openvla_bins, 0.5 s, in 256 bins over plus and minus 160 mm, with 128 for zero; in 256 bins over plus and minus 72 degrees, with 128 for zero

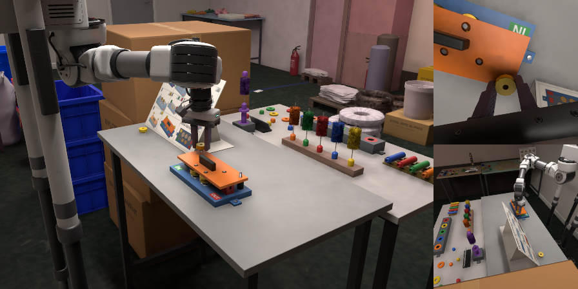R -49 2 1251, 0 92 38, -89 -18 42, 32. Base. Camera 550, 0 -93 -38

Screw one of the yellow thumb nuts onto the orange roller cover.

128 130 129 128 154 139 0 128 128 128
